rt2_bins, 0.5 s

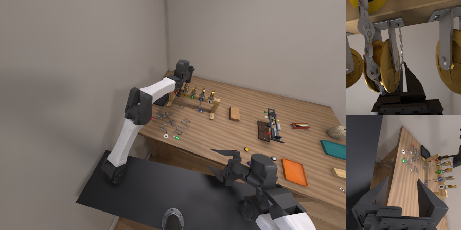R 210 -119 960, 47 70 -54, 80 -7 60, 75. L 719 54 1009, 93 -25 -27, 27 96 1, 6. Camera 26 16 1497, 58 13 -81, 22 -98 0

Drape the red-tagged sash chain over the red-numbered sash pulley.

0 128 128 128 128 128 128 0 129 128 129 127 128 127 160
